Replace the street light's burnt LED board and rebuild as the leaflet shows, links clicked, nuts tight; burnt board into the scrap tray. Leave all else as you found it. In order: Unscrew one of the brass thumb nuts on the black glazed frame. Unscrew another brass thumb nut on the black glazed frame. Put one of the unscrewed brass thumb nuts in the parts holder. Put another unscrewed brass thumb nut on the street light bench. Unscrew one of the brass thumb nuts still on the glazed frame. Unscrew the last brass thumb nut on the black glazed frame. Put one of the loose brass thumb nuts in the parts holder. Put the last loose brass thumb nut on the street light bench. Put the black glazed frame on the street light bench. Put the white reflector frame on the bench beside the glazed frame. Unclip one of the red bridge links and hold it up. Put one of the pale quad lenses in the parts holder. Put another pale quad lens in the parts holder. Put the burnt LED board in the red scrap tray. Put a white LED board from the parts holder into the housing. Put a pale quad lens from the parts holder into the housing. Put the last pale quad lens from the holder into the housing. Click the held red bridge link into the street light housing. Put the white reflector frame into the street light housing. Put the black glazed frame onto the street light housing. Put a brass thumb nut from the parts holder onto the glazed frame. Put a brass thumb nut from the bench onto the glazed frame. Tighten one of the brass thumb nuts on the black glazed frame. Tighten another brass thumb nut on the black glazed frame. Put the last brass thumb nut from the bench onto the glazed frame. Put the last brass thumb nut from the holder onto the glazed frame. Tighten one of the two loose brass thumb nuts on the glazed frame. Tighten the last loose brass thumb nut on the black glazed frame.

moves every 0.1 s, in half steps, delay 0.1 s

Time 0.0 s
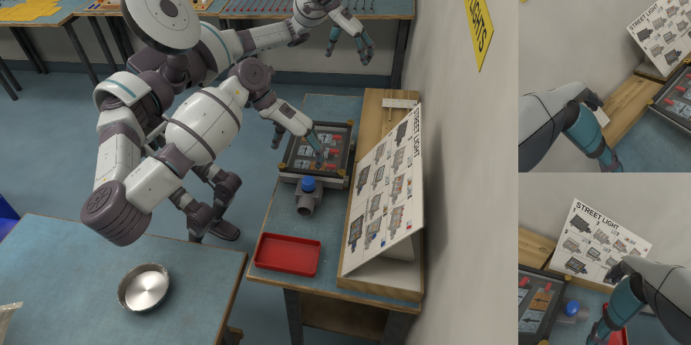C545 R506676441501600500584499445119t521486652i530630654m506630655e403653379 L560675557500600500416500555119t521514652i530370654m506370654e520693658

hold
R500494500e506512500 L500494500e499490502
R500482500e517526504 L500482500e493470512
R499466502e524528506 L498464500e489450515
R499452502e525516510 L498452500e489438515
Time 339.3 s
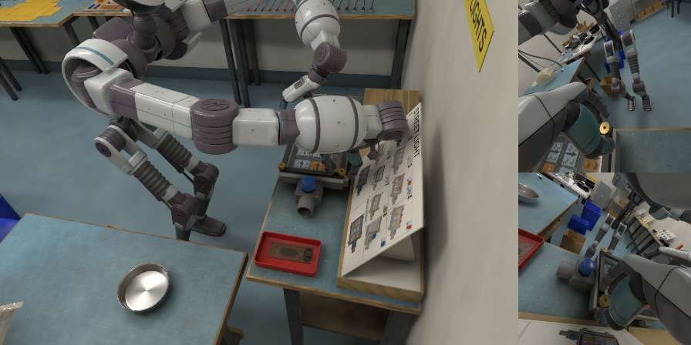C545 R540711453501600502413500549042t521527653i534587654m509591653e457639431 L511713528501600502596499527043t521475653i533411654m509413654e516626630

R500500502496410501500t500501500e522472538 L500496500496394501500i500501500e457482599
R502498500496412499500 L500498500496398499500
R500498500496418499500 L498498500496410499500e459464566
R500500500498424500500 L498498500496422499500
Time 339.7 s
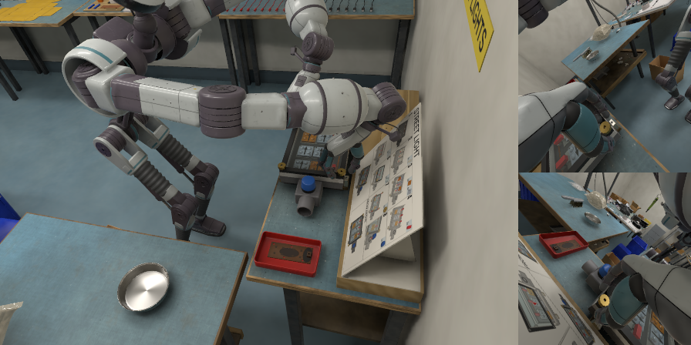C545 R540711454500600502400501494040t522528653i534588654m509589654e462635439 L511713528500600502558498581040t522473653i534412654m509412654e508622649

R500500500498428500500 L500498500498432499500
R500502498498434499500 L500500500498444499500e479438505
R502500500498438499500e486460487 L500498498498452499500e484440494
R500498500500440498500e486444495 L498498499500456498500e488468503
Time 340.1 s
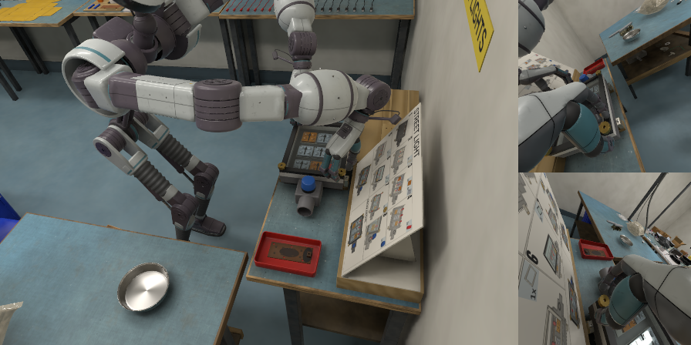C545 R540711454500600501417500445040t522528653i534588654m509589654e461629437 L511713528499600500512500599040t522472653i534412654m509412654e502611655

R500498502500440498500 L498500500500458498500e493502512
R500498500500440500500 L499500504500456498500e496534524
R498500500500442500500 L500500502500458498500e499554529
R500500500500462500500 L502500500500472498500
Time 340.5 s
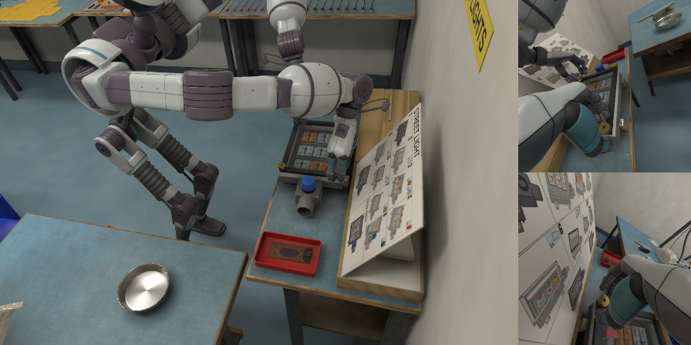C545 R540711454499600500453500412040t522528653i534588654m509589654e457620435 L510713528499600500476500597040t522472653i534412654m509412654e500610657

R500500500500484498500
hold
hold
R495498487 L505498486500500500500e508514492
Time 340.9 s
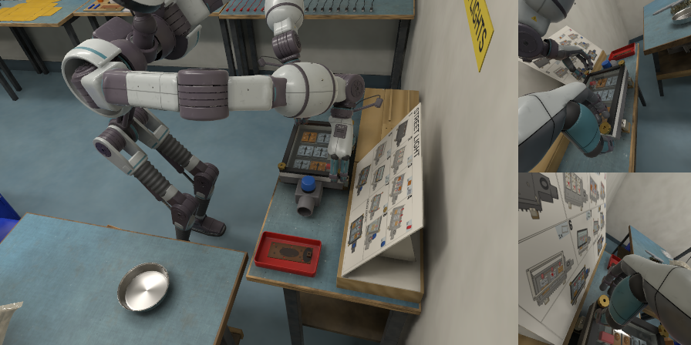C545 R540711454500600500464500407040t522528653i534588654m509589654e455617432 L510713528499600500468500595040t522472653i534412654m509412654e500615659

R492498475 L510498475e516528488
R497500472 L515500478e514530490
R505502478 L517500485e508522498
R508502482 L519500493t499494500e504516499
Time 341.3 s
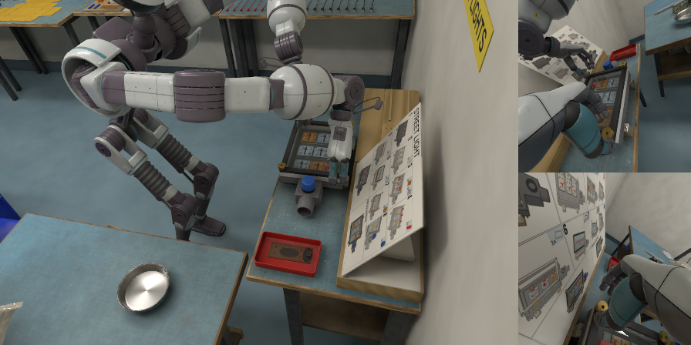C545 R540711450501600500464501407046t520522654i534588654m509589654e453617430 L512712524499600500468500595046t522478653i534412654m509412654e503619658

R508504482t502508499 L517502494e504518499
R507502480t502510499 L516500488t500491499
R503502479t502512499 L513500484t500490499
R497504478t501514499 L510500481t502488499
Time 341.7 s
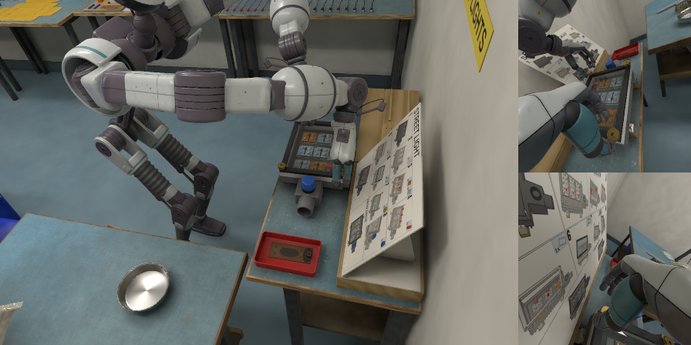C545 R541711447501600500464500407048t522520654i534588654m509589654e453617430 L515713523499600500468500595046t519478654i534412654m509412654e503622657

R490502478t499514498 L505498480t504488499
R485502481t497513498 L499498478t506489499
R482500486t495509498 L493498479
R480500493t494504499 L487500483t507496499
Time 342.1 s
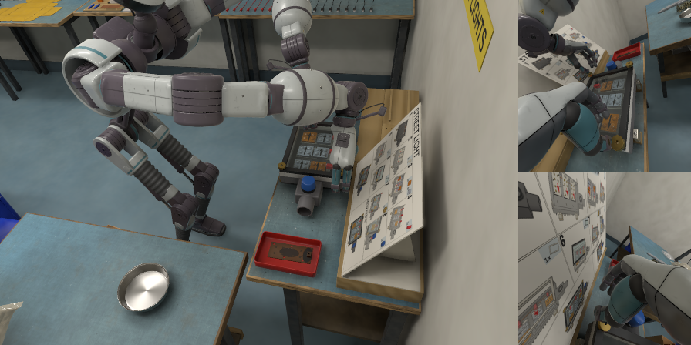C545 R540711443501600500464500407034t525534652i534588654m509589654e452617428 L517713519499600500468500595035t518467653i534412654m509412654e505622654

R479500497t495499500 L484500485t506500500
R482500502t499493501 L481502490t505503500
R483500508t501492501 L480502495t503506501
R486500512t501491501e499488502 L482502500t501506501
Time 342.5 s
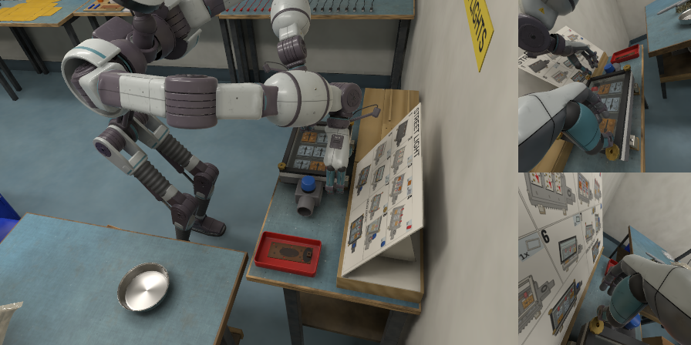C545 R536711443501600500464500407033t521535652i534588654m509589654e449616425 L513713517499600500468500595032t524464652i534412654m509412654e507622651

R488500517t500490501e501492506 L483500506t500507501e498496507
R495500522t500490502 L484500512t499508501e494496510
R500500525t499489502 L487500516t498509502e493502512
R506502525t500487502 L492502518t497510502e491500515
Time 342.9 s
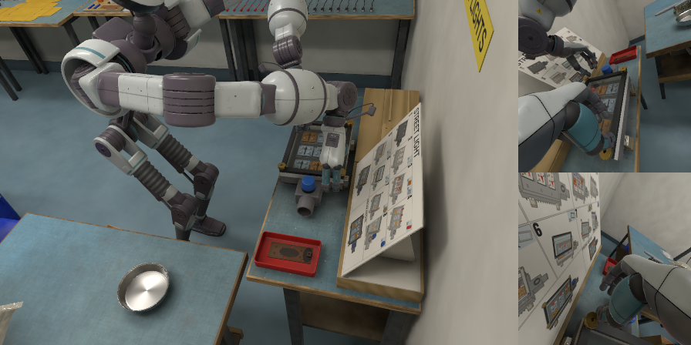C545 R534711444501600500464500407034t522534652i534588654m509589654e448615425 L510712517500600500468500595034t525466652i534412654m509412654e506622651

R510502524t500485502 L497502519t496510502e491502515
R515502521t503484502 L503502520t495510501e490502519
R520502516 L507502519t494508500
R521502509t507492501 L513504517
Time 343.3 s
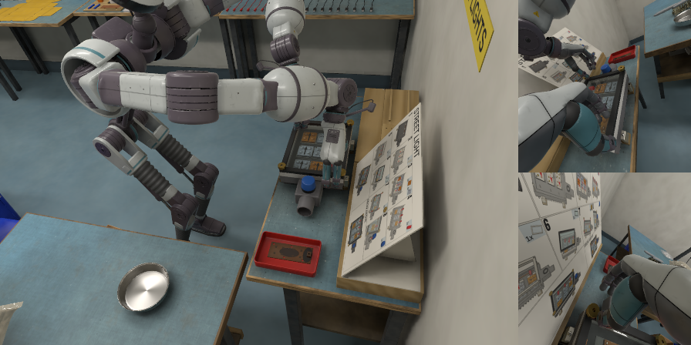C545 R535711449501600500465500407046t517522653i534588654m509589654e450615427 L509712521499600500468500595043t525475654i534412654m509412654e505622655

R519500503t507498501 L516502513t493502500
R516500498t505503500 L515500509t494498500
R516502496t502505500 L516500506t495496499
R515500492t501507500 L517500502t497493499
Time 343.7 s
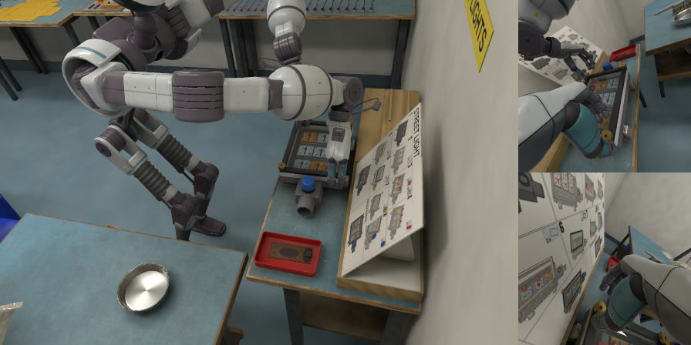C545 R538711450500600500464500407051t523518654i534588654m509589654e453616430 L511713524499600500468500595049t520481654i534412654m509412654e503623658

R512500491t500509499 L516500500t499492499
R509500487t500509499 L516500496t500491499
R506502484t499510499 L517498492t501490499
R501502481t498510499 L514498488t502490499
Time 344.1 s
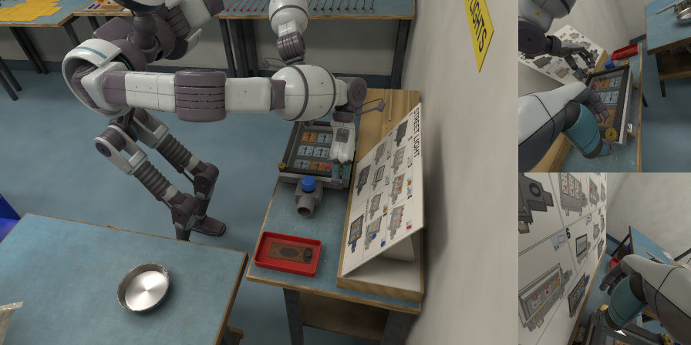C545 R541711448500600500464500407047t524521654i534588654m509589654e453617431 L514713524499600500468500595046t518478654i534412654m509412654e503623658

R497502480t498511499 L511498485t504490499
R493502479t497512498 L505500480t505490499
R487502481t496511498 L501500477t506491499e511492479
R482500484t494509498 L495498479e510490481
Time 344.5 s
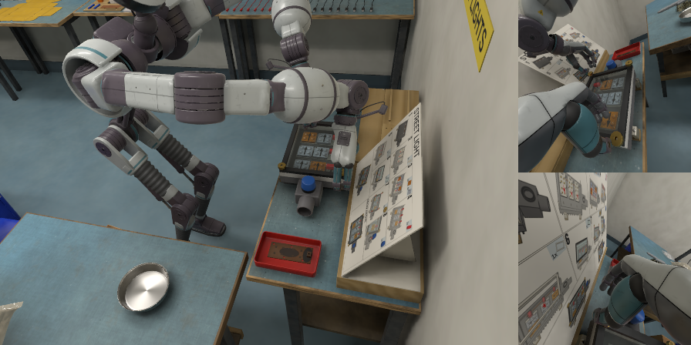C545 R541711444501600500464500407039t526529653i534588654m509589654e453617429 L517713521499600500468500595039t517472653i534412654m509412654e505622655

R479500489t493504499 L489498480t507495500
R477500498 L485498483t507499500
R480500503t496498500 L483500488t507502501
R483498506t498496501 L482502494t505504501
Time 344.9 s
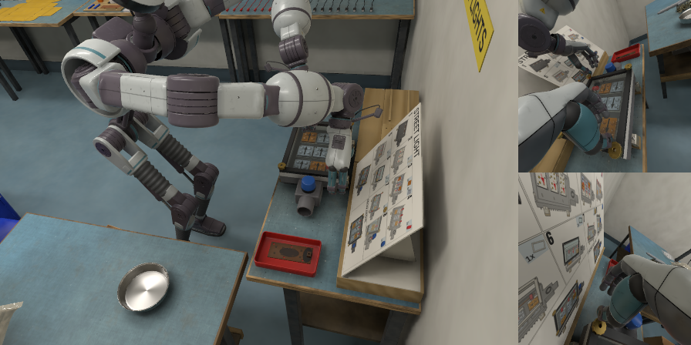C545 R537711442501600500464500407033t520535652i534588654m509589654e450616426 L515713517500600500468500595032t521464652i534412654m509412654e507621651

R484500510t498494501 L481502499t503506501
R487500516t500493501 L483500504t501507501
R492500518t501493501 L482500509t500508501
R499500521t501492501 L485502514t498509501
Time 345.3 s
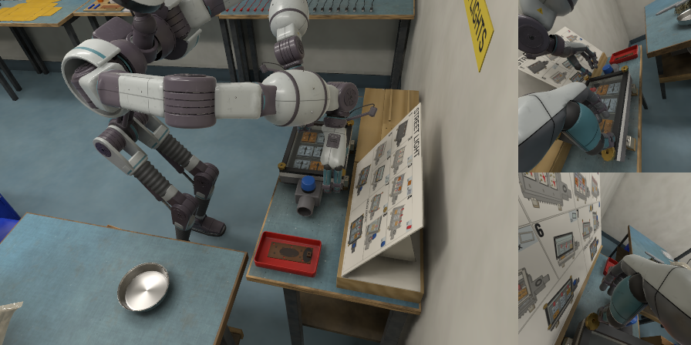C545 R534711444501600500464500407035t519534652i534588654m509589654e448615425 L511712517500600500468500595034t526466652i534412654m509412654e507622651

R503500522t502491501 L490502517t497509501
R509500520t503489501 L496502517t496509501
R513502519t504489502 L500502518t495509501
R518502514t505490502 L507502519t494508501
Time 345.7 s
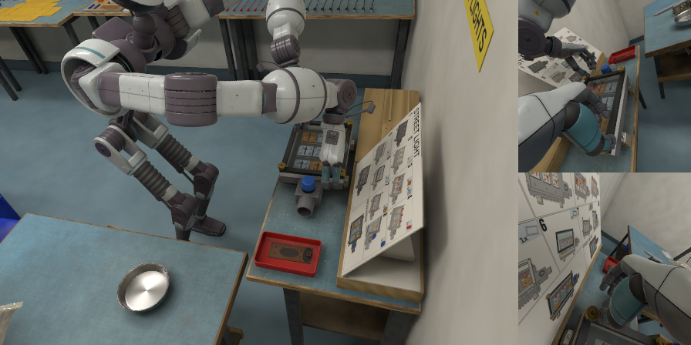C545 R534711448500600500464500407038t517531652i534588654m509589654e449615426 L509713519500600500468500595039t526471653i534412654m509412654e505623654

R521500509t507492502 L511502518t493506501e491496513
R519500503t509496501 L514500513
R518502500t508500500 L515500509t493499500
R517504494t506504500 L516500506t495496499
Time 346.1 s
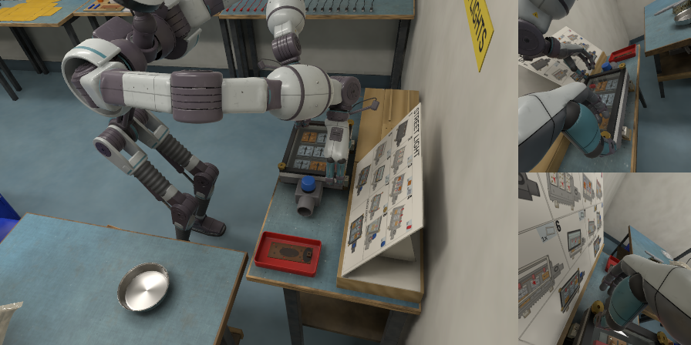C545 R537711450500600500465500406049t521519654i534588654m509589654e452616429 L510713523499600500468500595048t522480654i534412654m509412654e504622657

R517502492t504506499 L517500504t496494499
R512502491t502508499 L519500501t497493499
R509500487t500509499 L518500498t498491499
R506500484t499509499 L517498494t499490499
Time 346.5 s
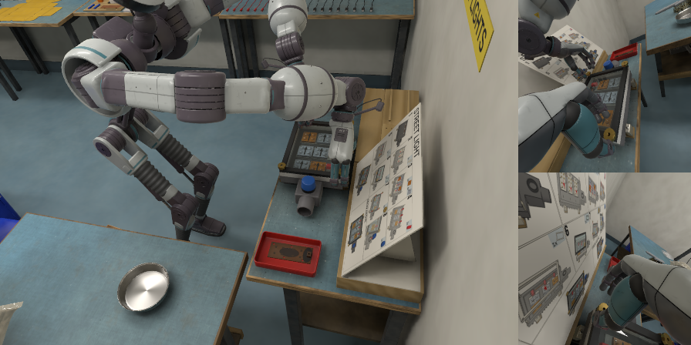C545 R540711449500600500464500407047t525521654i534588654m509589654e453617430 L513713524499600500468500595047t518479654i534412654m509412654e503623658

R505502480t499510499 L516498488t501490499
R501502479t498511499 L513498484t502489498
R495500479t497511499 L508500482t504490498
R489500480t495510498 L503498479t506491499
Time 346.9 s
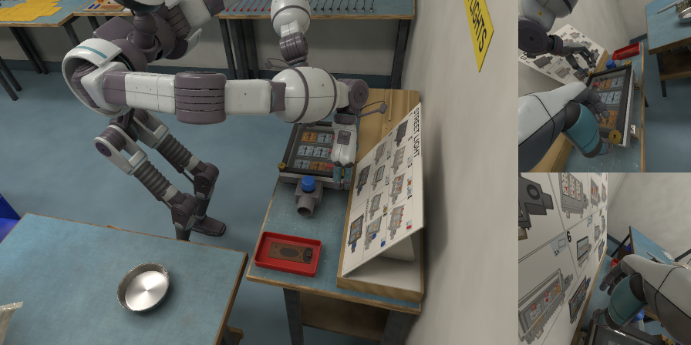C545 R541711446500600500464500407042t526526654i534588654m509589654e453618430 L516713522499600500468500595041t516474653i534412654m509412654e504622656

R484500483 L499498478
R481500488t493504499 L493498479t507495500e510494481
R480500495t493501500 L487500483t507498500e508492484
R480500501t494498500 L484500487t507501501
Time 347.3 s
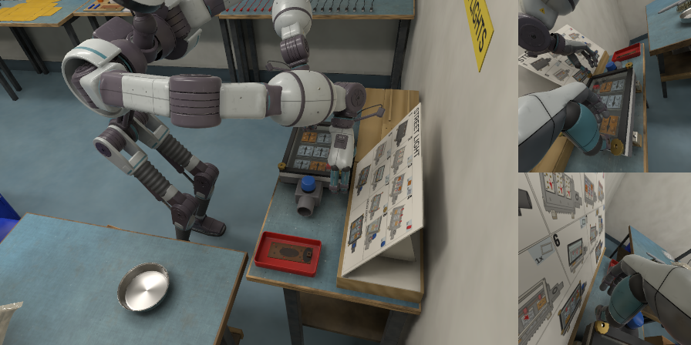C545 R538711442501600500464500407033t523535652i534588654m509589654e451617427 L516713518499600500468500595033t519465652i534412654m509412654e506622652

R481500505t496496500e492490494 L482500492t506504501
R484500510t498494501e496488499 L481500497t503506501
R487500514t499494501 L482500502t501507501
R490500519t499492501 L483502506t500508501
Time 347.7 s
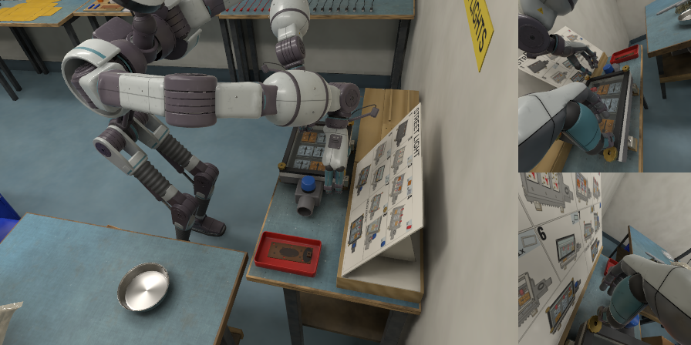C545 R535711443501600500464500407034t519535652i534588654m509589654e449615425 L513713516499600500468500595033t525465652i534412654m509412654e507621650

R495500520t500491501 L484502512t499509501
R501500522t501490501 L490502517t498510501
R506500523t502490502 L495502520t497510501
R512500522t503489502 L499502519t495509501
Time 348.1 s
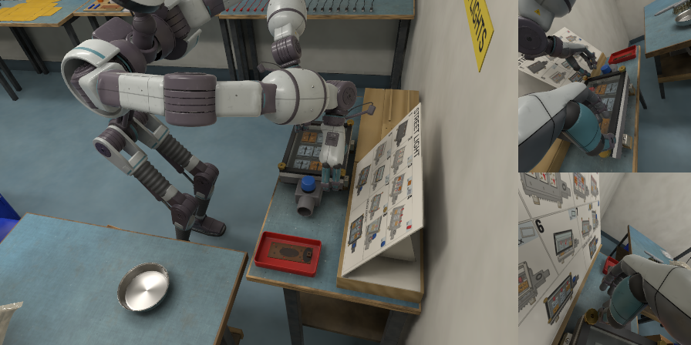C545 R533711446501600500464500407036t517532652i534588654m509589654e449615426 L509713518500600500468500595037t527469653i534412654m509412654e506622652

R516500517t505490502 L505502519t494508501
R519500510 L509502518t493506501
R520502505t508497501 L512500516
R519502503t507501500 L514500513t493500500
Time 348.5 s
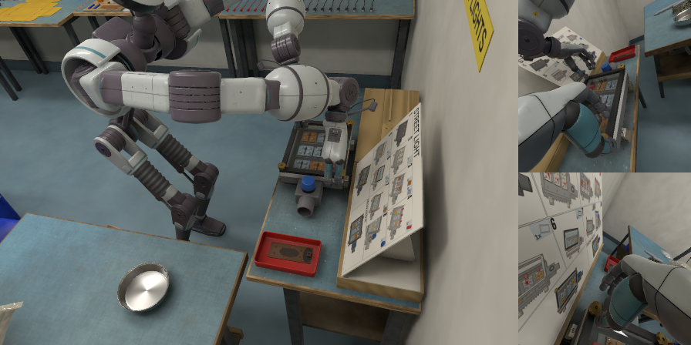C545 R536711450500600500465500407047t518521654i534588654m509589654e451615428 L509713522499600500468500595046t524478654i534412654m509412654e504623656

R520500505t507503500 L514500513t494497499e491492515
R518500514t505505499 L505500521t496495499
R514500523t502506499 L495500528t499494499
R507500521t498505499 L493500520t502496500
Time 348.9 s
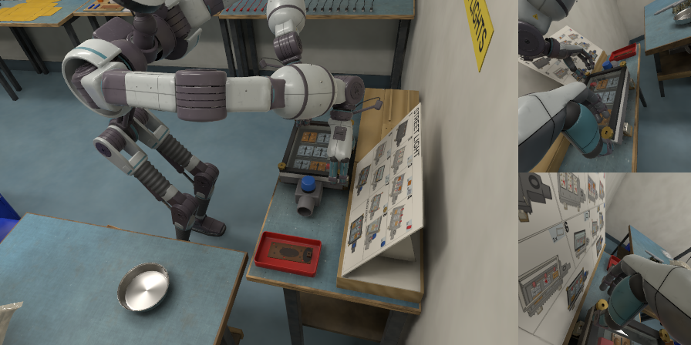C545 R539711451500600500464500407046t525522654i534588654m509589654e454616431 L511713525499600500468500595045t518477653i534412654m509412654e502622660

Rt496503500 L496500509t503497500
Lt503498500
Rt498501500
hold
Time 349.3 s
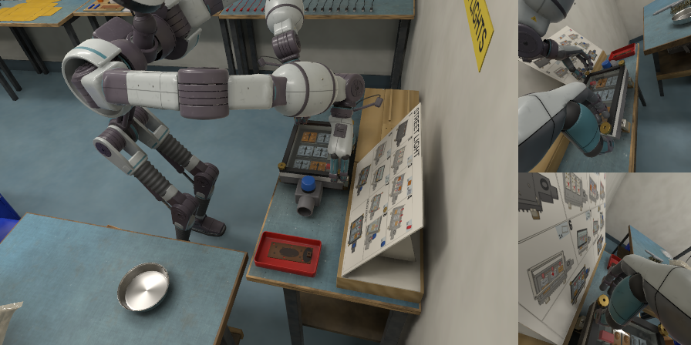C545 R540711454500600500464500407041t522527653i534588654m509589654e455617433 L510713528500600499468500595040t520473653i534412654m509412654e500623662

R500500502
hold
R501500504
hold
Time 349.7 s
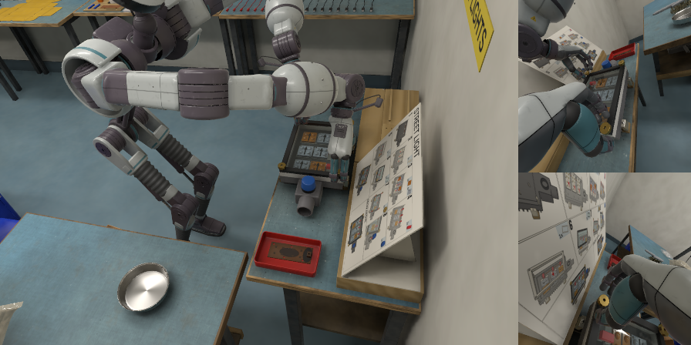C545 R540711454500600500464500407040t522528653i534588654m509589654e455617433 L510713528499600500468500595040t521472653i534412654m509412654e501623662

hold
hold
R494498485
R491498473
R497500472
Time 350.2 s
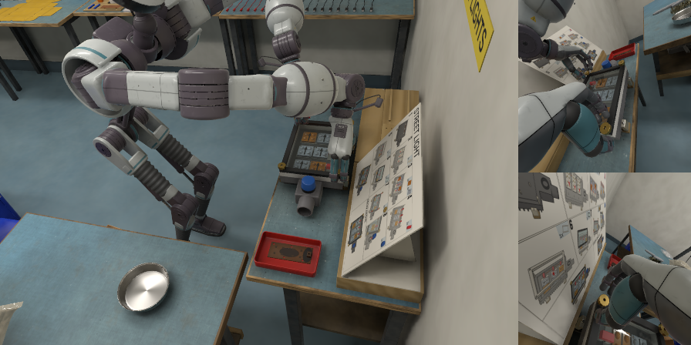C545 R540711453500600500464500407040t522528653i534588654m509589654e455617432 L510713528499600500468500595040t521472653i534412654m509412654e501623662

R503502481
R508502484
R508502484t502507499
R506502482t502509499
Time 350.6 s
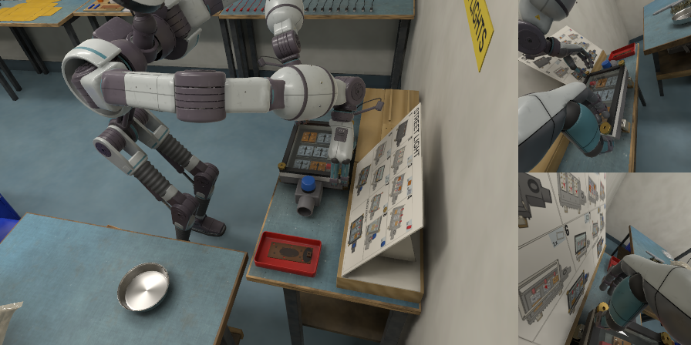C545 R540711449501600500464501407047t520521654i534588654m509589654e454617431 L510713528500600500468500595040t521472653i534412654m509412654e500623662

R501500479t502511499
R497500478t500512499
R493500479t499513499
R487502483t496512498
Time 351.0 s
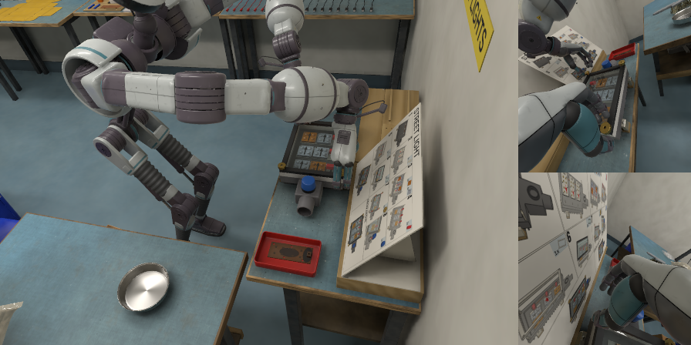C545 R541711446501600500464500407045t525523654i534588654m509589654e453617430 L510713528499600500468500595040t521472653i534412654m509412654e501623662

R483500488t495509498
R480500493t493505499
R479500499t494500500
R480500503t495497500
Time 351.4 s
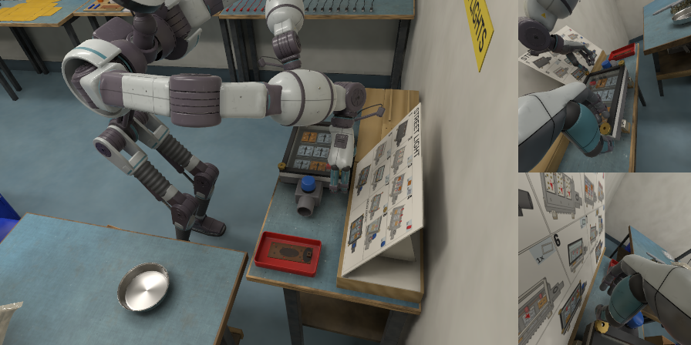C545 R538711443501600500464500407032t523536652i534588654m509589654e451617427 L510713528499600500468500595040t521472653i534412654m509412654e501623662

R483500506t498495500
R486500512t498494501
R490500517t499492501
R494500518t500492502
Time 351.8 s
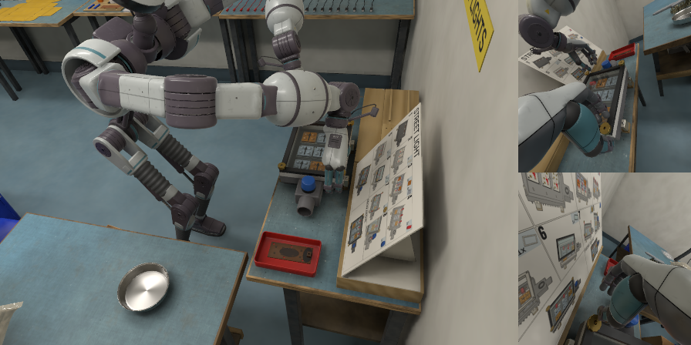C545 R535711444501600500464500407033t519535652i534588654m509589654e449616425 L510713528499600500468500595040t521472653i534412654m509412654e501623662

R499500521t501491502e507494511
R505502521t502489502e510496514
R509502520t503488502e512502514
R515502517t504488501e512504514 L502500501
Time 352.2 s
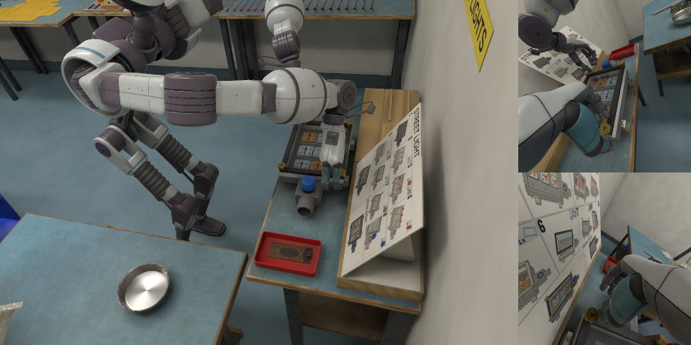C545 R534711447501600500464500407035t517533652i534588654m509589654e449615426 L510713528500600500468500595040t521472653i534412654m509412654e501623662

R517500512t506490501e512500516
R518502508t508494501
R519500503t507499501
R516500500t506502500
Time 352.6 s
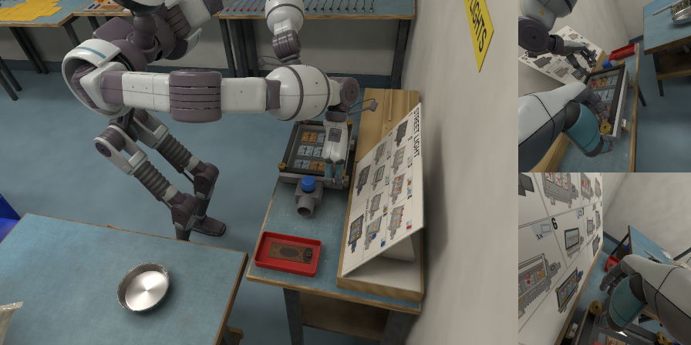C545 R536711450500600500464500407048t519520654i534588654m509589654e452615429 L510713528500600500468500595040t521472653i534412654m509412654e500623662

R514500497t504505500
R513500493t502506499
R512500491t501508499
R511500487t500509499
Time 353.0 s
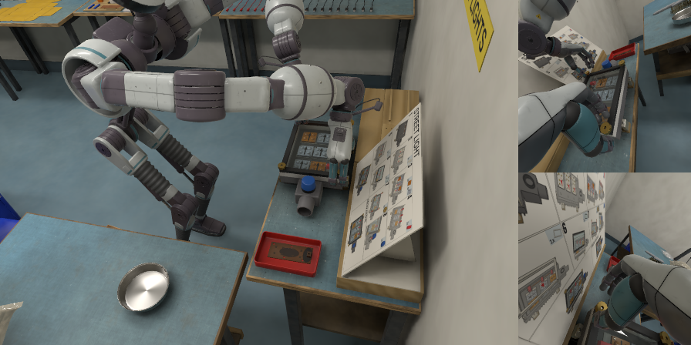C545 R539711450500600500464500407048t524520654i534588654m509589654e453616431 L510713528499600500468500595040t521472653i534412654m509412654e500623662

R508500484t499510499
R504500483t499510499
R500500482t498511499
R497500478
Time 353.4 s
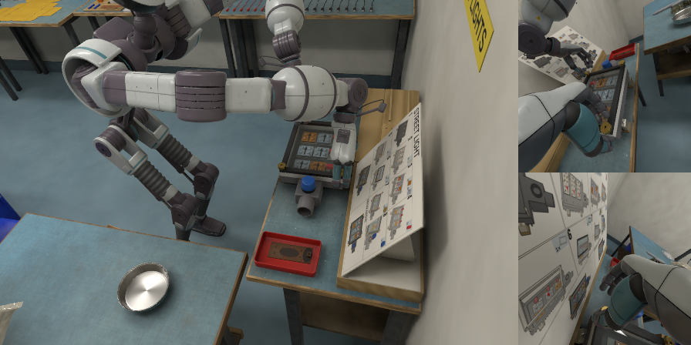C545 R542711447500600500464500407045t525523654i534588654m509589654e454617431 L510713528499600500468500595040t521472653i534412654m509412654e500623662

R496500476t496510498
R504500474t495508498
R513500478t495504499
R522502505t499497500
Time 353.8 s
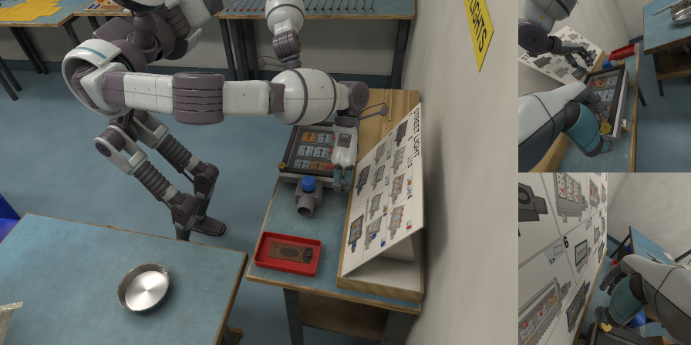C545 R541711443500600500464500407036t523532653i534588654m509589654e452617429 L510713528499600500468500595040t521472653i534412654m509412654e501623662

R521502534t500494501
R510500549t501494501
R494498549
R477500541
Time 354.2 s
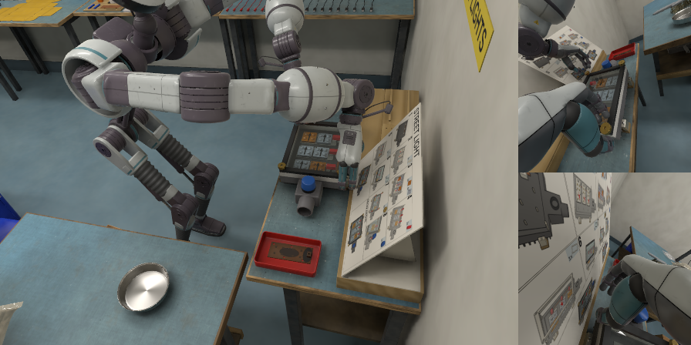C545 R545711447500600500464500407038t521530653i534588654m509589654e456619433 L510713528499600500468500595040t521472653i534412654m509412654e501623662

R469500532
R478500518
Rt500499500
hold
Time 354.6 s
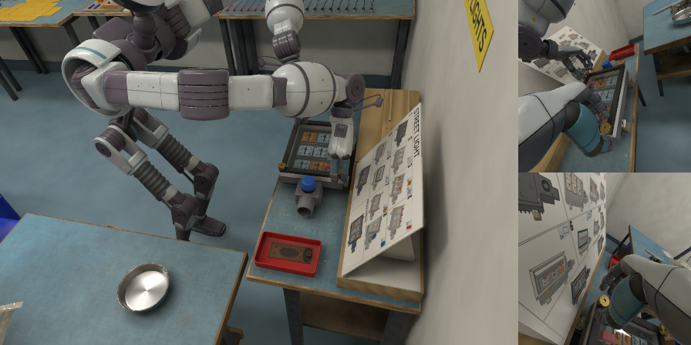C545 R540711454501600500464500407040t521528653i534588654m509589654e455617433 L510713528500600500468500595040t521472653i534412654m509412654e500623662

hold
hold
hold
R500500498
R500500498
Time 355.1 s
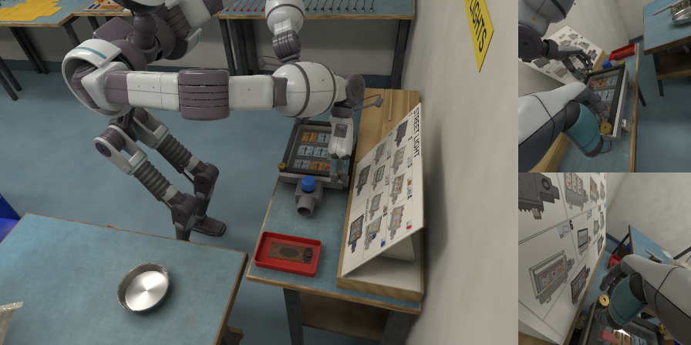C545 R541711454501600500464500407040t521528653i534588654m509589654e455617433 L510713528499600500468500595040t521472653i534412654m509412654e500623662

R500500498
hold
hold
R494500485
R491500473
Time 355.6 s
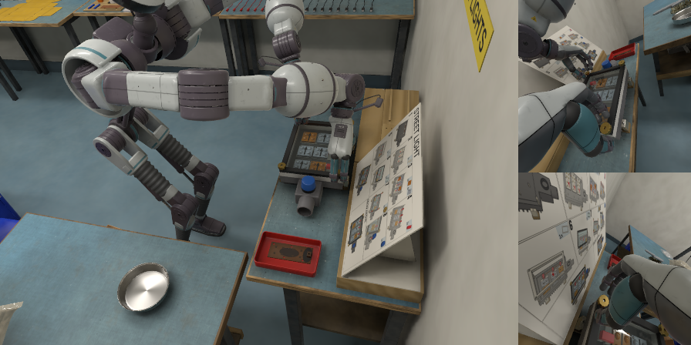C545 R540711454500600500464500407040t521528653i534588654m509589654e455617433 L510713528499600500468500595040t521472653i534412654m509412654e501623662

R495500472
R503500481
R508500484t501506500
R508502484t502509499e501494504
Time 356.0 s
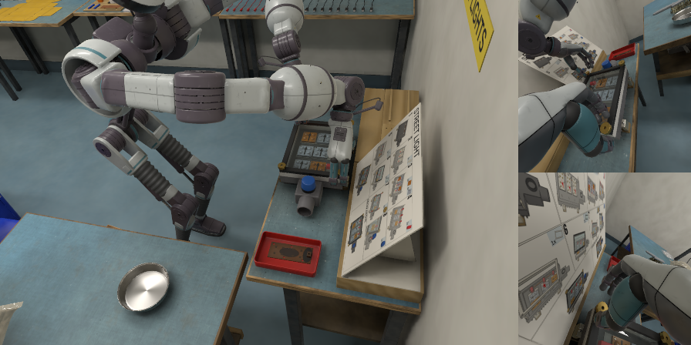C545 R540711450501600500464501407047t520521654i534588654m509589654e453617430 L510713528500600500468500595040t521472653i534412654m509412654e500623662

R505502480t502511499e500498500
R501502479t502513499e499502496
R497502478t500514498e494500491
R493502479t498514498
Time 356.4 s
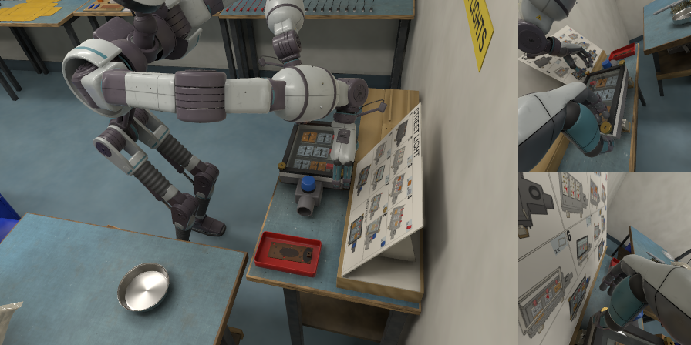C545 R541711447501600500464501407047t524521654i534588654m509589654e453617430 L510713528499600500468500595040t521472653i534412654m509412654e500623662

R489502480t496512498
R487502481t495507499
R496500476t495503500
R509500477t498496501
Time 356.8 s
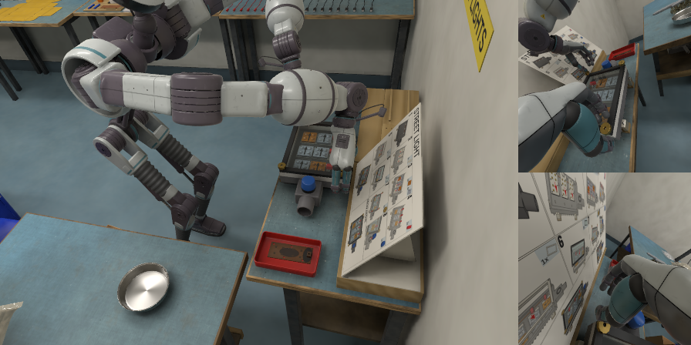C545 R540711442501600500464500407033t522535652i534588654m509589654e451617428 L510713528499600500468500595040t521472653i534412654m509412654e501623662

R521500495t500493501
R530502519t501493501
R526500537
R515500544
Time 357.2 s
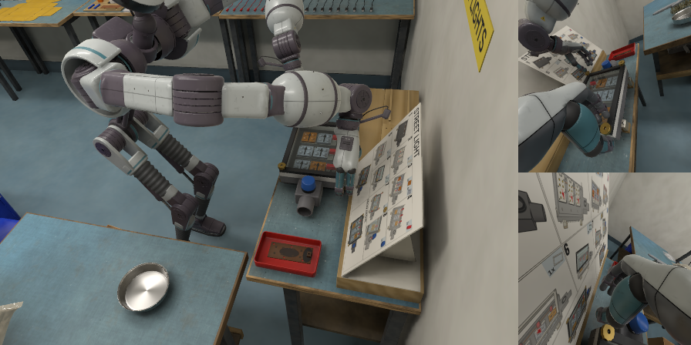C545 R543711441500600501464501407038t521530653i534588654m509589654e453618429 L510713528500600500468500595040t521472653i534412654m509412654e501623662

R500498543t500499500
R487498540t500499500
R478500534
R472500528
